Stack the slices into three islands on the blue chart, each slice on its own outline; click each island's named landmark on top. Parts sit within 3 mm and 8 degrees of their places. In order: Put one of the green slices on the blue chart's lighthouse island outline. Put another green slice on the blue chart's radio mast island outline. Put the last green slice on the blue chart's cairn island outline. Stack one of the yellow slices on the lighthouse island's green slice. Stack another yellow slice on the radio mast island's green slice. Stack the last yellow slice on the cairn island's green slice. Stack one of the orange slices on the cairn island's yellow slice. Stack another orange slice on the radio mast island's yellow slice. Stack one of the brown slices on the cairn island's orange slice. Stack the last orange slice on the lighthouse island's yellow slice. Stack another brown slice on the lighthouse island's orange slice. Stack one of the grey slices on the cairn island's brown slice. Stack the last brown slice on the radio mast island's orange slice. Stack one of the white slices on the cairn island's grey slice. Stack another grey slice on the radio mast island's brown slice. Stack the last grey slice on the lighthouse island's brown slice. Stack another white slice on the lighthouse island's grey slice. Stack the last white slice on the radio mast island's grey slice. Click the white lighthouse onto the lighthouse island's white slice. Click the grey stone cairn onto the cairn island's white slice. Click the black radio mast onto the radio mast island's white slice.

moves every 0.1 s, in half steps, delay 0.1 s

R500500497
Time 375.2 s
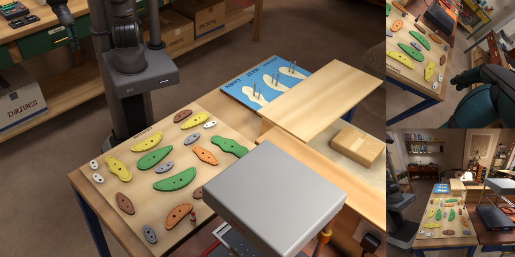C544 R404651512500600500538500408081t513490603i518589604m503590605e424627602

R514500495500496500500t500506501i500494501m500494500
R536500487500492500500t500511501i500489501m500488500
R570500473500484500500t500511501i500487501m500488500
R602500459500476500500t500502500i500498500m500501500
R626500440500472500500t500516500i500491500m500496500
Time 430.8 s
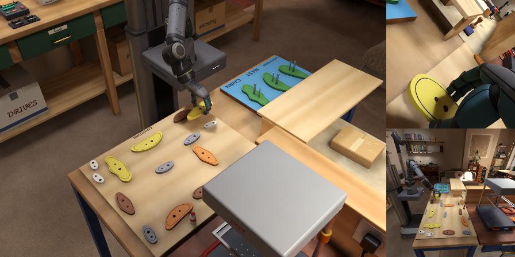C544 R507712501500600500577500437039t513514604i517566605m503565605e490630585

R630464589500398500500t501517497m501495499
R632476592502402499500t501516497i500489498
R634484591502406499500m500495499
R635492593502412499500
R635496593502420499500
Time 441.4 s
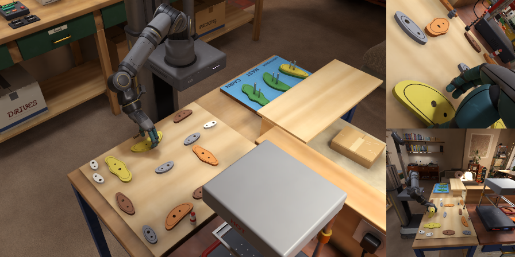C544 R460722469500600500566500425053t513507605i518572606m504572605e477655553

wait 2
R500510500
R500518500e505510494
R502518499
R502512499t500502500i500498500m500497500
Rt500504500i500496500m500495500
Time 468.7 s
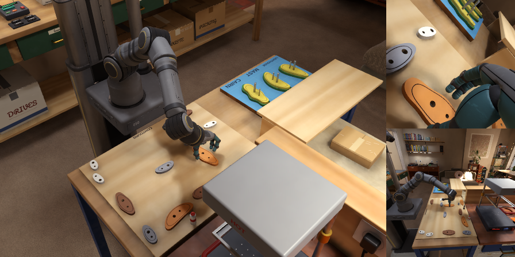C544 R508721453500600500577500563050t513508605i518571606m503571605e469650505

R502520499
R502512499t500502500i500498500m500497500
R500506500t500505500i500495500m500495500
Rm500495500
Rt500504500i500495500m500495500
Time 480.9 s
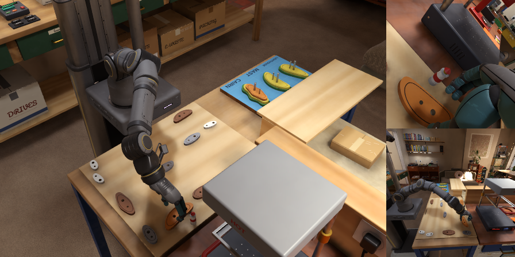C544 R484719395500600500570500429047t513509605i517569606m503569605e461663489

hold
hold
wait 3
R501498502
hold
hold
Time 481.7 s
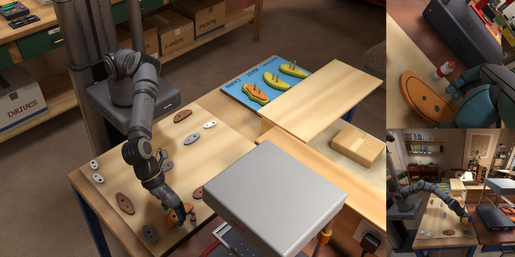C544 R484721394500600500570500429047t513509605i517569606m503569605e461663488

hold
R498510501
R498520501
R501520502
R500512500t500503500i500497500m500497500
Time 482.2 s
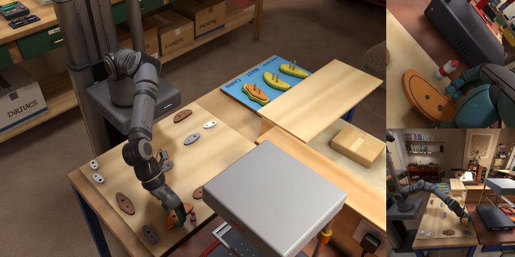C544 R484724395501600500570500429047t513509605i517569606m503569605e461664488

R500506500t500505500i500495500m500495500
Rt500505500
R500502500t500505500i500495500m500495500
Rt500501500i500499500m501500500
Rt500508499i500495499m500498500
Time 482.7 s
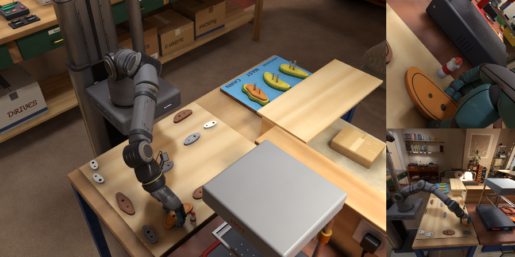C544 R484725395500600500570500429038t513513605i517564606m503564605e461664488

Rt501516497i500491498m500496499
Rt501521495i500488497m500493498
hold
Rt502520495i500487497m500492498
R500486500
R500462503
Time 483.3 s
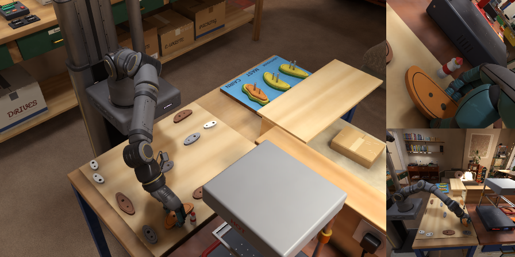C544 R484725395500600500570500429034t513516604i518562605m503563605e461664488

R507436525500490500500
R517416558500476500500e507444542
R531416595500460500500
R541430625500448500500
R550448643501442502500
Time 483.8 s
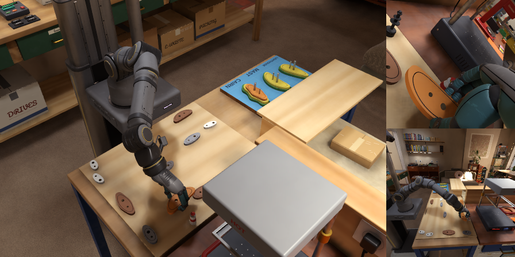C544 R487711405500600500580499440034t513516604i518562605m503563605e462651498

R556464654503440500500
R562474655503440500500e489436584
R565482655503442500500e486446579
R569488654501444502500e482454575
R572492652501448502500e477460568
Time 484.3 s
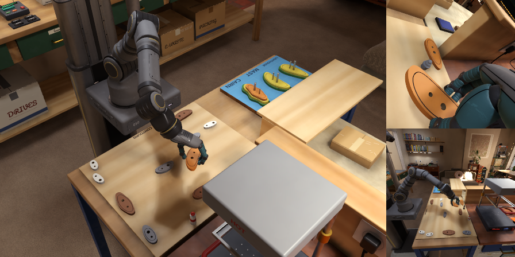C544 R499704434500600500597500476034t513516604i518562605m503563605e461639513

R575494649502450499500e474468561
R580496648502452499500e478474553
R583498646503456500500
R586500643501458502500
R588500639501462502500
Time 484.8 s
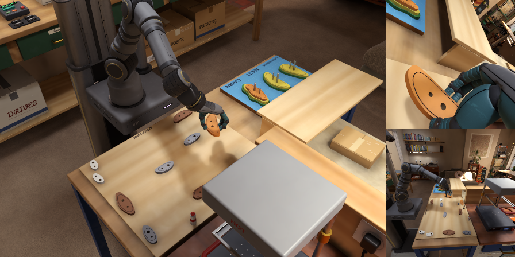C544 R518703470500600500599500515034t513516604i518562605m503563605e455632528

R591498637500464500500
R594498634502468499500
R599498634502470499500
R602500631502474499500
R604500627500476500500e549522530
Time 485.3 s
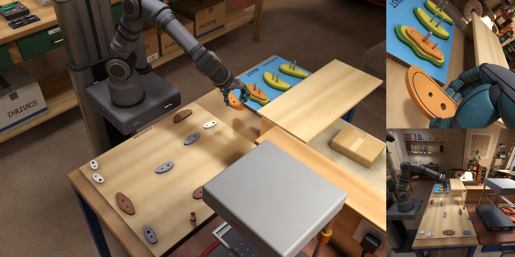C544 R536703496500600500593500538034t513516604i518562605m503563605e457632533

R605500626502478499500e557530531
R608498623502480499500e566538533
R610498619502484499500
R609498611500488497500
R599500598500490497500
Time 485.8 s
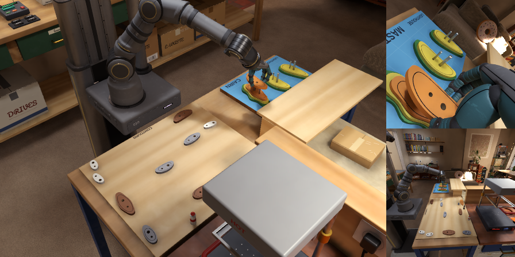C544 R560703524499600500585501552034t513516604i518562605m503563605e470638539

R584502579
R568502561502496499500
R553504545
R539506533502498499500
R526510523
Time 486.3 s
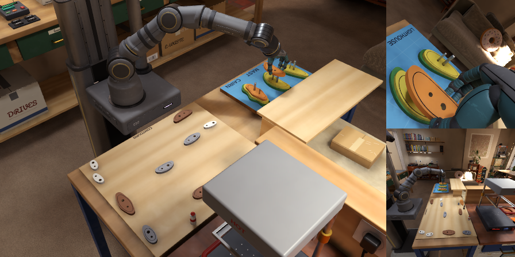C544 R578703541499600500582500557034t513516604i518562605m503563605e483650542

R514510512
R508506504
hold
hold
hold
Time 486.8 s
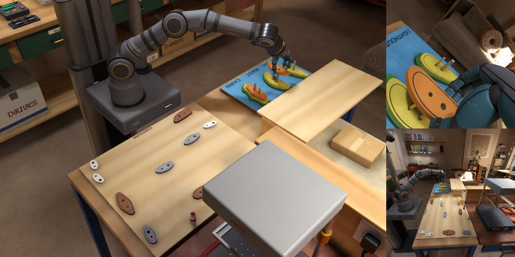C544 R582705544500600501582500557034t513516604i518562605m503563605e486654542

hold
hold
R498498497
hold
R498498497
R498498497
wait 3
R499500498500498500500
R499504498499496498500
R499510498
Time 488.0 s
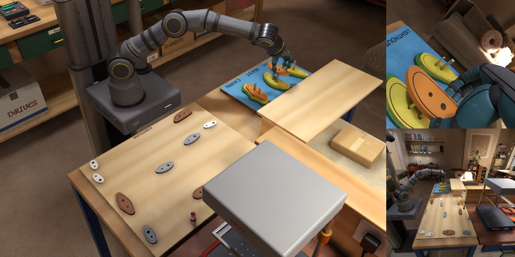C544 R582705544500600501582500557034t513516604i518562605m503563605e485654542

R499512498
R499512498500498500500
R499512498t500519495m501492498
R499512498
R499512498
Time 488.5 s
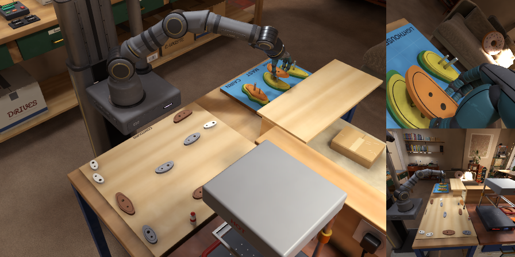C544 R582708544500600500581500559034t513516604i518562605m504563605e486655542

R499510498
hold
hold
Rt502520495i499487497
hold
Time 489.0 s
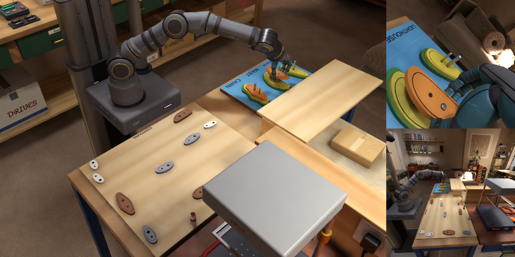C544 R582710544500600500581500559034t513516604i518562605m504563605e486655542

hold
R499504498
R499514498
R499526498
R499534498
